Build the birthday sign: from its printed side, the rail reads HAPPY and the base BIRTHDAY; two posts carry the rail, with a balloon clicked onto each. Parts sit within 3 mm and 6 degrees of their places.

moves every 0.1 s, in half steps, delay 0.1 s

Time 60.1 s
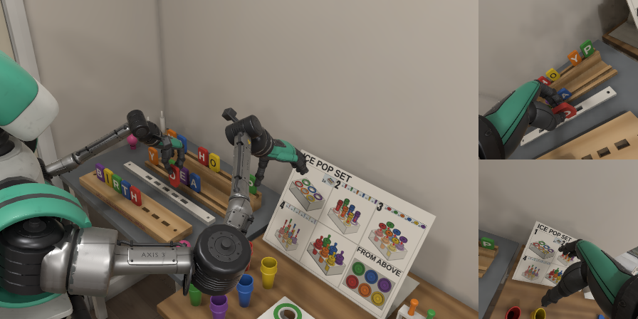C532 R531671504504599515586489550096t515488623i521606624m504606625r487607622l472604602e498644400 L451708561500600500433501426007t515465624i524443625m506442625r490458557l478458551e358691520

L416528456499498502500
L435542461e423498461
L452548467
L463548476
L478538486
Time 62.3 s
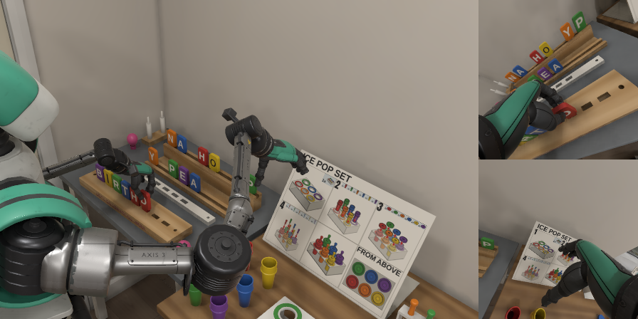C532 R531671504504599515586489550096t515488623i521606624m504606625r487607622l472604602e498644400 L434724552502600499434501425007t515465624i524443625m506442625r490457556l478458551e337692506

L500506500
hold
hold
hold
L500504500
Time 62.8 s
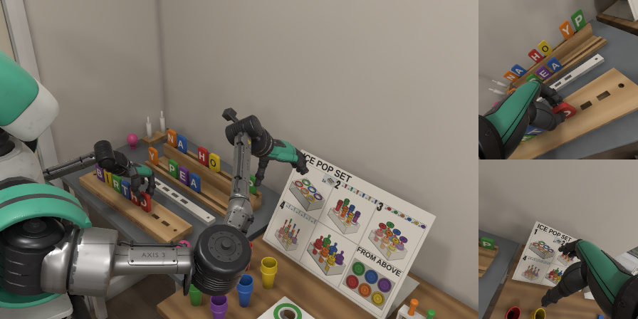C532 R531671504504599515586489550096t515488623i521606624m504606625r487607622l472604602e498644400 L434726552503600499434501425007t515465624i524443625m506442625r490457556l478458551e337692506

L500510500t501490497i499506498m500505498
L498510499t500497499i499502499m500502499
Lt500501500i500499500m500499500
Lt500501500i500498500
Lt500502500i500498500m500498500
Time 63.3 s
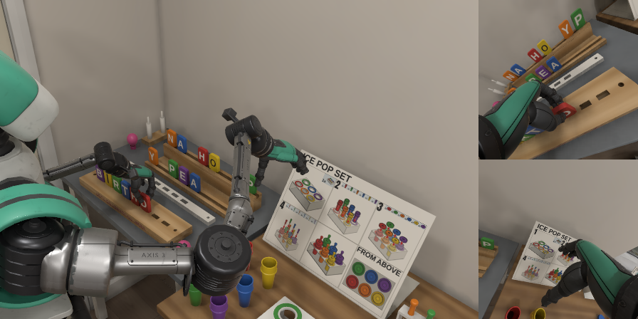C532 R531671504504599515586489550096t515488623i521606624m504606625r487607622l472604602e498644400 L434727552503600499434501425010t515466624i524441625m506441625r490457556l478458551e337692505

Lt500502500i500498500m500497500
Lt500506500i500493500m500494500r500501501l500501501
Lm500494500r500501502
Li500495500r500502506l500501504
Lm500498500r500501504l500501504
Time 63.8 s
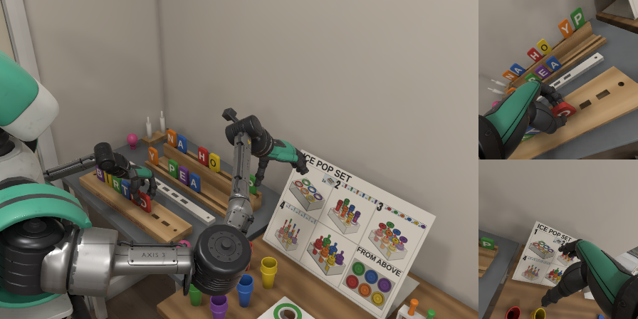C532 R531671504504599515586489550096t515488623i521606624m504606625r487607622l472604602e498644400 L434727552503600499434501425023t515472624i524434625m506434625r490458558l478460552e337692505

L502496501r500503505l501501506
L502486501r500502504
L500470500l501501504
L498454499l500500502
L505448503r500499501
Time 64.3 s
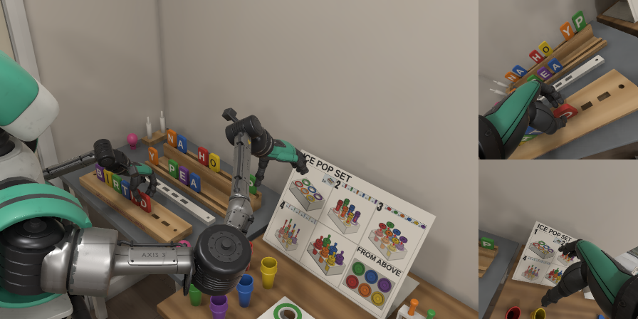C532 R531671504504599515586489550096t515488623i521606624m504606625r487607622l472604602e498644400 L434722552503600499434501425024t515473624i524434625m506434625r490461564l479461559e337691506

L534460529500502500500r500499501
L567480559501504503500r500499501
L585494575r500499501
L590498579
L589500576500502500500
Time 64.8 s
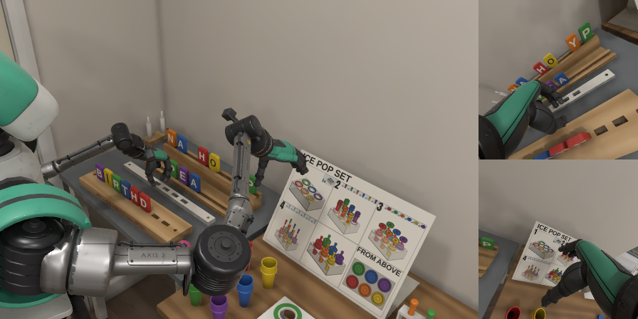C532 R531671504504599515586489550096t515488623i521606624m504606625r487607622l472604602e498644400 L449717566501600499433500426024t515473624i524434625m506434625r490460566l479461559e355691519

L589500576502504501500
L586502574
L579506569503502499500
L557516548
L531522527503502499500
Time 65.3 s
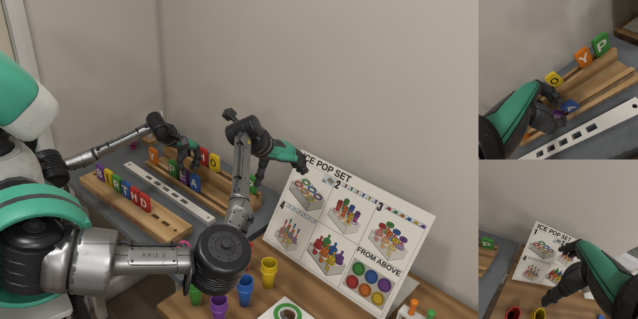C532 R531671504504599515586488550096t515488623i521606624m504606625r487607622l472604602e498644400 L468718582499600499431499427024t515473624i524433625m506434625r490459566l479461559e375687526

L510518506
hold
hold
hold
hold
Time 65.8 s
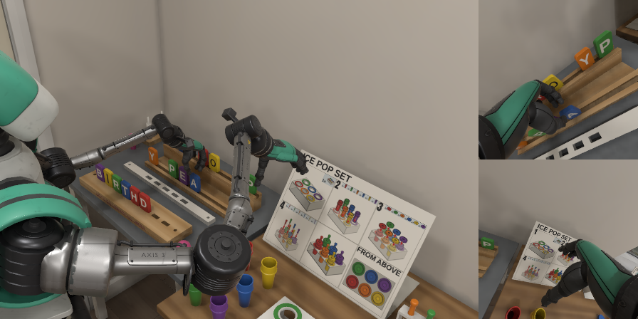C532 R531671504504599515586489550096t515488623i521606624m504606625r487607622l472604602e498644400 L470720584500600500431500428024t515473624i524433625m506434625r490459566l479461559e379686527

L500518500
L500534500
L498542499
L500534500
L501522498
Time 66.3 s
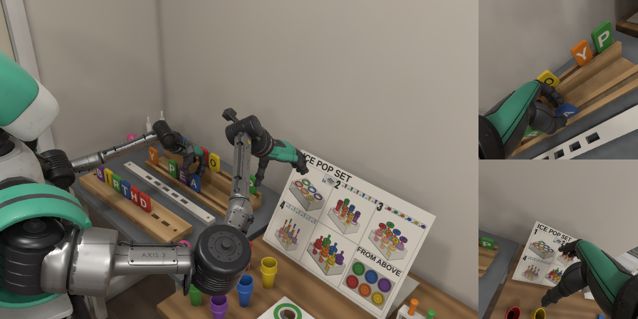C532 R531671504504599515586489550096t515488623i521606624m504606625r487607622l472604602e498644400 L470727584500600500431500428024t515473624i524433625m506434625r490459566l479461559e379687526

hold
hold
Lt500498500i500503500m500502500
Lt500496500i500505500m500504500
Li500505500m500504500
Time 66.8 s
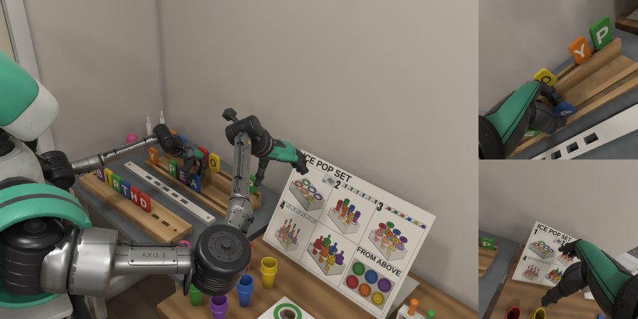C532 R531671504504599515586489550096t515488623i521606624m504606625r487607622l472604602e498644400 L470729584500600500431500428020t515471624i524436625m506435625r490459566l479461559e379687525

Lt500497500i500505500m500505500
Lt500497500i500505500m500505500
Lt500497500i500505500m500505500
Lt500497500i500506500m500505500
Lt500501500i500504500m500505500
